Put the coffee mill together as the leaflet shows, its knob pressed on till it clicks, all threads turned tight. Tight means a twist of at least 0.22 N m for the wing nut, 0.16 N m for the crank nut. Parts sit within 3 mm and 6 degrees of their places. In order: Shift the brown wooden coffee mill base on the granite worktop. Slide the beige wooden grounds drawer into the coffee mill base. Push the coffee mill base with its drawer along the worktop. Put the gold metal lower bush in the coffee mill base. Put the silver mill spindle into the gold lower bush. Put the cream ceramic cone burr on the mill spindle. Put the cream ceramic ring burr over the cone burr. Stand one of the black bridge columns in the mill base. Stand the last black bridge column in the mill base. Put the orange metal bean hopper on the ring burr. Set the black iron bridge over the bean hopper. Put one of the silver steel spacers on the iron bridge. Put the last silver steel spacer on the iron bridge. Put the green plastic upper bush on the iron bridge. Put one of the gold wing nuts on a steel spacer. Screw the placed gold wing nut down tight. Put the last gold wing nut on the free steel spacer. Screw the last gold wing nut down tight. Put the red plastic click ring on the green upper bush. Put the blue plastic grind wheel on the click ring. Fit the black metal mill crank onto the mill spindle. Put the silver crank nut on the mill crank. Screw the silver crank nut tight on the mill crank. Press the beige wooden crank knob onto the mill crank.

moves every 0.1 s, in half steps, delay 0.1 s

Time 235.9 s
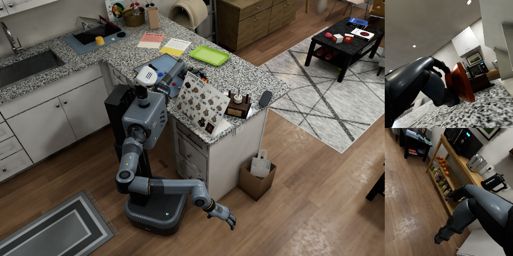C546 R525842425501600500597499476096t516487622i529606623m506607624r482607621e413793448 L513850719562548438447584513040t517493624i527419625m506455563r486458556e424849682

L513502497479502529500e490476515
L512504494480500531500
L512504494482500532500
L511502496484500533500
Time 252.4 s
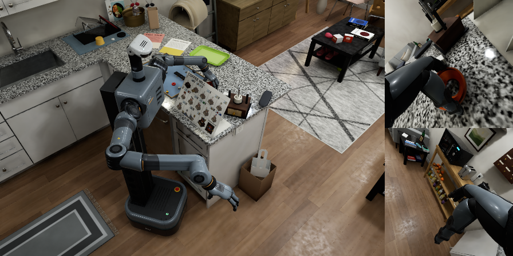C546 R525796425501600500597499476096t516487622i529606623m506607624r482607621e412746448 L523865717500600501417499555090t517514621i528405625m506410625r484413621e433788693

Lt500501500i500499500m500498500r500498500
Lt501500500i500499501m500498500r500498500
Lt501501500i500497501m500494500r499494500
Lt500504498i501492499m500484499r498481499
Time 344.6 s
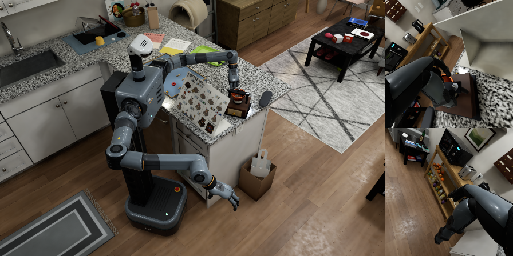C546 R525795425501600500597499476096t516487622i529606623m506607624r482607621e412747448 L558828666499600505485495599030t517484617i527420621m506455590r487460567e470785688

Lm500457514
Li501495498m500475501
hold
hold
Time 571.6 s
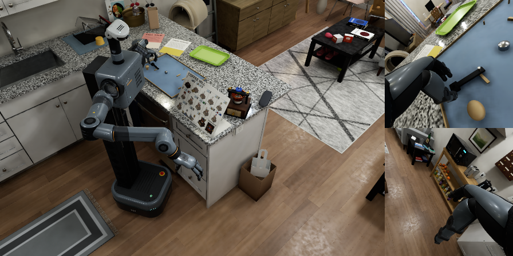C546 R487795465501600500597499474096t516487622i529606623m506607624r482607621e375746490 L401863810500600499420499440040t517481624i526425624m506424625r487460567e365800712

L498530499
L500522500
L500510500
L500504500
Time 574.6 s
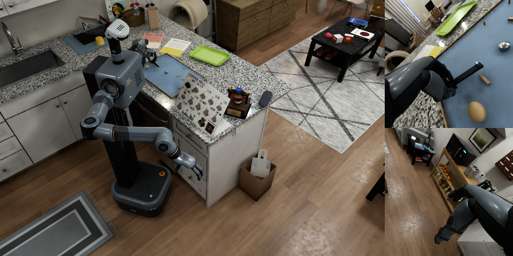C546 R487795465501600500597499474096t516487622i529606623m506607624r482607621e375746490 L402860810500600499420499440020t516472623i525435624m506436624r487458557e365800712

L539404490500498500500e488492496
L556408488500496500500e504506498
L569418484498494499500e509506505
L579426482497494500500
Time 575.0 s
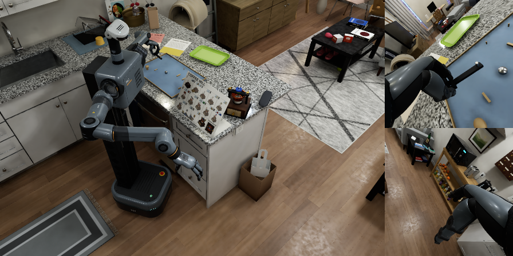C546 R487795465501600500597499474096t516487622i529606623m506607624r482607621e375746490 L412840807500600499422500438020t516472623i525435624m506436624r487458557e362798711

L584434478499494502500
L588442474500494500500
L592448472500494500500
L595454469500494500500
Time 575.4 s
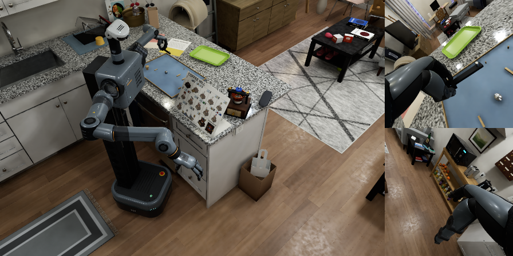C546 R487795465501600500597499474096t516487622i529606623m506607624r482607621e375746490 L431826802500600499425499434020t516472623i525435624m506436624r487458557e365797714

L596458467498494499500
L597462463498494499500
L597466460500494500500
L596470457500494500500
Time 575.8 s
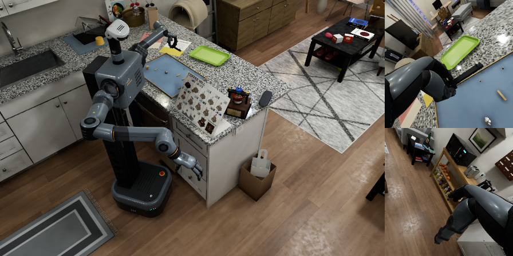C546 R487795465501600500597499474096t516487622i529606623m506607624r482607621e375746490 L453817794500600498428499431020t516472623i525435624m506436624r487458557e372797719

L596474454498494499500
L596476451498494499500
L594478447500496500500
L592480446500496500500
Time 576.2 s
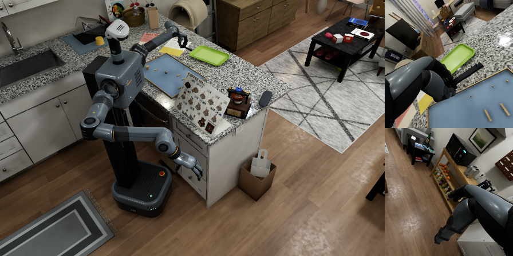C546 R487795465501600500597499474096t516487622i529606623m506607624r482607621e375746490 L474812783500600498431498427020t516472623i525435624m506436624r487458557e383797725

L592482443500494500500
L590484439500494500500
L587486437501494498500
L586488435501494498500e563486515
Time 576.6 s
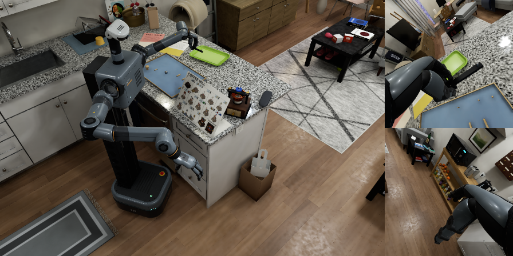C546 R487795465501600500597499474096t516487622i529606623m506607624r482607621e375746490 L495808770500600498435498424020t516472623i525435624m506436624r487458557e397796729

L585490433498494499500e562472519
L582492427498494499500e566472514
L579494425498494499500e570478505
L577494424498494499500
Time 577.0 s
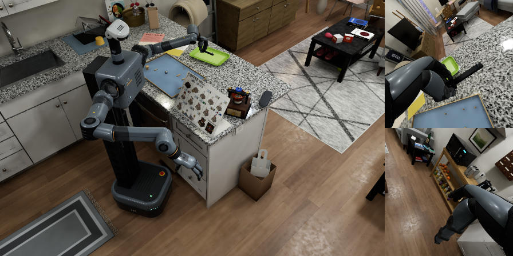C546 R487795465501600500597499474096t516487622i529606623m506607624r482607621e375746490 L513807754500600498439498421020t516472623i525435624m506436624r487458557e411792733

L574496421500494500500
L573498420500494500500
L571498416498494499500
L568500413498494499500
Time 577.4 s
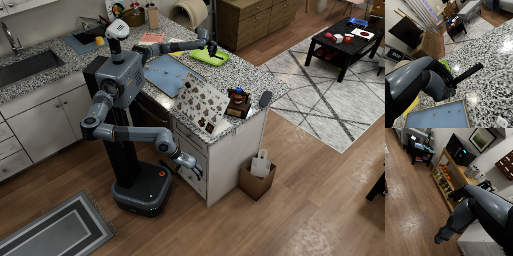C546 R487795465501600500597499474096t516487622i529606623m506607624r482607621e375746490 L530806737500600497443498418020t516472623i525435624m506436624r487458557e428788731

L565500413498494499500
L563502412498494499500
L561504408498494499500
L558504406498494499500t506466486i499517494r500499499
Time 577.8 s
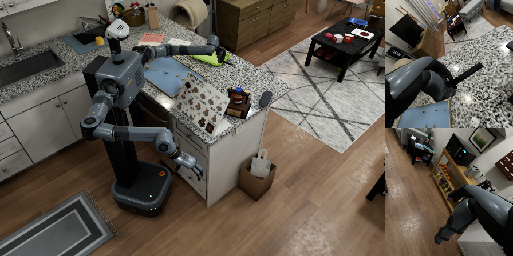C546 R487795465501600500597499474096t516487622i529606623m506607624r482607621e375746490 L544807717500600497447497415020t516472623i525435624m506436624r487458557e446786724

L555504406501494498500e569496443
L551508405500494500500
L550508404498494499500
L548510400498494499500
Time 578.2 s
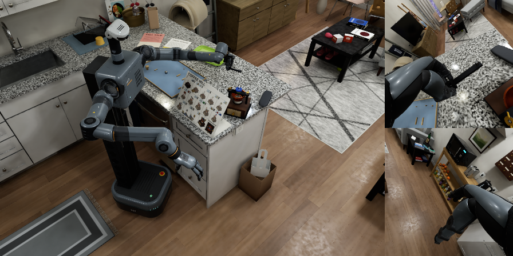C546 R487795465501600500597499474096t516487622i529606623m506607624r482607621e375746490 L556809696499600497452497412020t518472624i525435624m506437624r486457556e462786711

L545512400498494499500
L541514402500494497500
L537516406500494497500
L530516421498494499500
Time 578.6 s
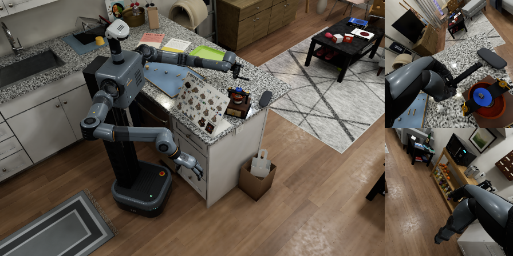C546 R487795465501600500597499474096t516487622i529606623m506607624r482607621e375746490 L566812674500600497456497410020t518472624i525435624m506437624r486457556e473786692

L522516438500494500500
L513516459
L509514476
L503508490498500499500
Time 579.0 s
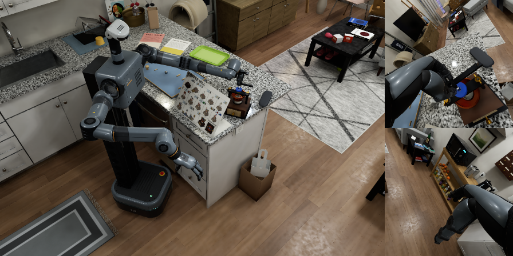C546 R487796465501600500597499474096t516487622i529606623m506607624r482607621e375746490 L571816662500600497459497409020t518472624i525435624m506437624r486457556e478783678

L500500497
hold
Lt503465486m500516493
hold
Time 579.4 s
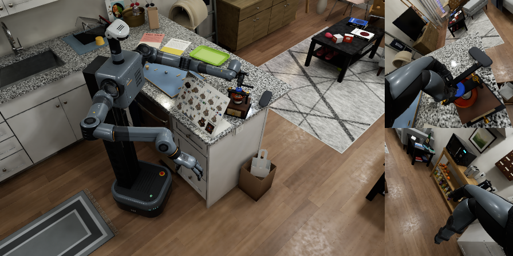C546 R487795465501600500597499474096t516487622i529606623m506607624r482607621e375746490 L571816661500600496459497409020t518472624i525435624m506437624r486457556e479783677

L502500501502498501500
L502502501500498503500
L500502500499500504500
L499502502501500506500
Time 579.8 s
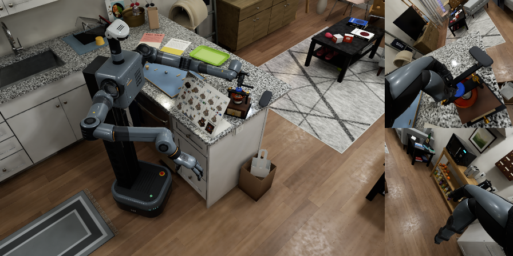C546 R487795465501600500597499474096t516487622i529606623m506607624r482607621e375746490 L571817661499600497460496408020t517472624i525435624m506436624r486457556e479783676

L502500501502498504500
L502500501500498503500
L500508500
L499516502
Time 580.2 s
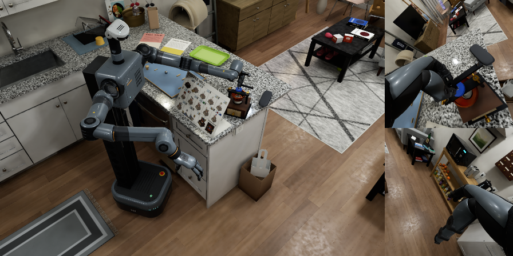C546 R487796465501600500597499474096t516487622i529606623m506607624r482607621e375746490 L571818662495600497461495408020t517472624i525435624m506436624r486457556e480781674

L499514502
L500510500
L498506499
L498506499
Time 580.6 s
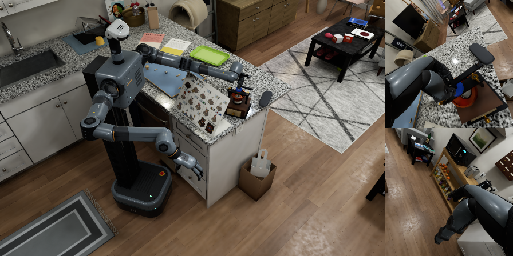C546 R487795465501600500597499474096t516487622i529606623m506607624r482607621e375746490 L571821662495600497461495408020t517472624i525435624m506436624r486457556e480782673

L500506500
L500506500
hold
hold
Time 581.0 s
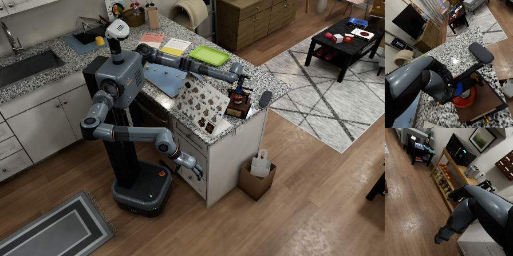C546 R487795465501600500597499474096t516487622i529606623m506607624r482607621e375746490 L571822661496600497461495408020t517472624i525435624m506436624r486457556e479783673

hold
L499502502502500501500
L500506503
L502508501
L500510500t503473491i499513496m500513495
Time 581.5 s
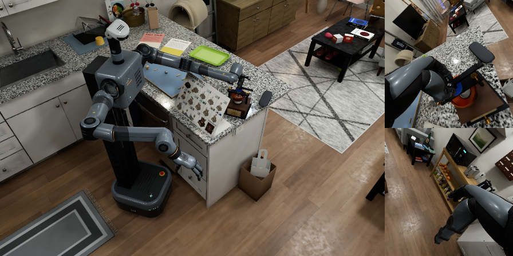C546 R487795465501600500597499474096t516487622i529606623m506607624r482607621e375746490 L571823662495600498461496408020t517472624i525435624m506436624r486457556e479783673

Lt501491498i500505499m500505499
Lt500501500i500499500m500499500
L500500500499500502500t500501500
L500502500t500501500i500498500m500498500
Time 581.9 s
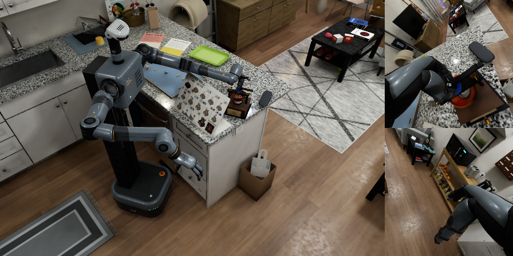C546 R487795465501600500597499474096t516487622i529606623m506607624r482607621e375746490 L571824662495600498461496408023t517474624i525434624m506435625r486457556e479783672

Lt500501500i500497500m500498500
Lt500505499i501494500m500494499r500501502
Lt500506499i501490500m500491499r500501505
Lt500504500i501491500m500494500r500501505
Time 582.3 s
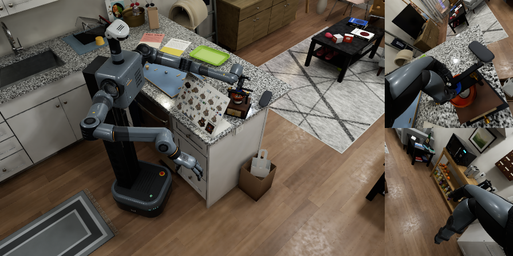C546 R487795465501600500597499474096t516487622i529606623m506607624r482607621e375746490 L571824662494600497461495408031t517477624i526430624m506431624r486458557e479783672

Li500498500r500501505
L500498500i500502500r500501505
L500488500m500501500r500501505
L500478500
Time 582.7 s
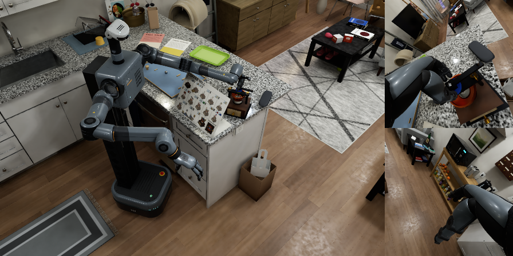C546 R487795465501600500597499474096t516487622i529606623m506607624r482607621e375746490 L571824662494600497461495408038t517480624i526426624m506426624r487459564e479783672

L499466502
L499462502e505484509
L500474500
hold
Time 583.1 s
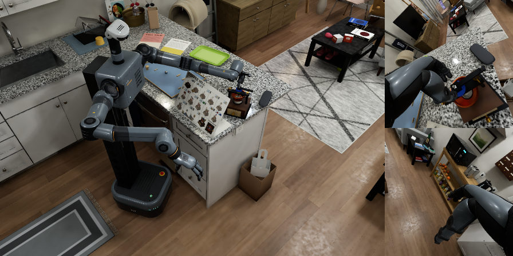C546 R487796465501600500597499474096t516487622i529606623m506607624r482607621e375746490 L572817662495600497461495408037t517480624i526426624m506427624r487459566e480781673

hold
L500500500
L497498503t500502500i500498501m500497501
L489492517500506500500m500497501
L479486532500512500500i500498500m500497500
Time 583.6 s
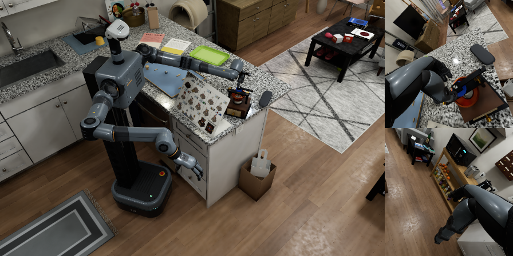C546 R487796465501600500597499474096t516487622i529606623m506607624r482607621e375746490 L571816662494600497461495408039t517481624i526425625m506426625r487459566e480780674

L471488546498520499500
L465494556498528499500
L457500566500532500500
L449504572500536500500
